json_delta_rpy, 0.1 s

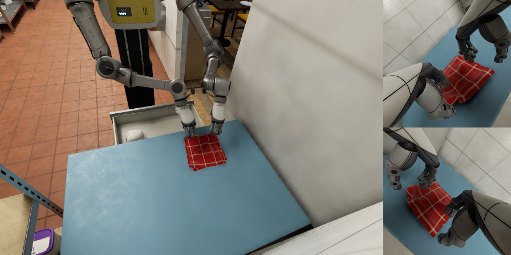R 642 138 917, 0 0 -100, 99 12 0, 50, tips 13 18 134, 25 83 136, 6 84 135, -12 84 132. L 663 273 917, 0 0 -100, -92 40 -1, 49, tips 13 -18 134, 25 -84 135, 6 -84 136, -11 -84 131. Base. Camera 1196 -134 1642, -59 31 -75, 36 93 10

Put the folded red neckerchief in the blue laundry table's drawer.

{"right": {"position": {"x": 0.2, "y": 2.3, "z": -8.1}, "rotation": {"roll": -0.2, "pitch": -0.4, "yaw": 0.0}}, "left": {"position": {"x": 0.4, "y": -2.3, "z": -8.1}, "rotation": {"roll": -0.4, "pitch": -0.9, "yaw": 0.0}}}
